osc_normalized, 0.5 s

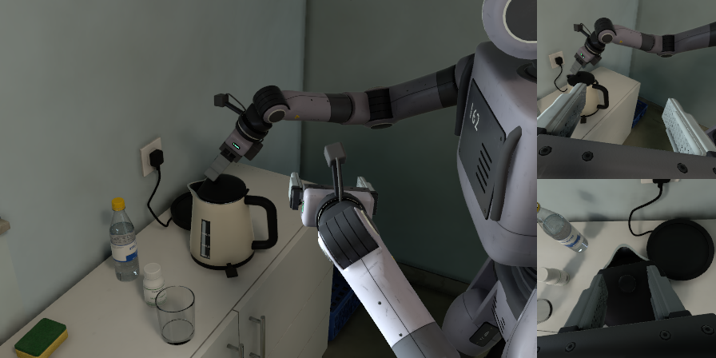R 622 -272 229, 58 -12 -81, -22 -97 -1, 50. L 391 88 411, 10 -97 -23, -99 -8 -8, 94. Camera 433 923 916, 5 -86 -51, -100 -7 1

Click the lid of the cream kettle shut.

[0.088, -0.022, -0.184, 0.019, 0.045, 0.012, -0.06, 0.000, 0.000, 0.000, 0.000, 0.000, 0.000, -1.00]
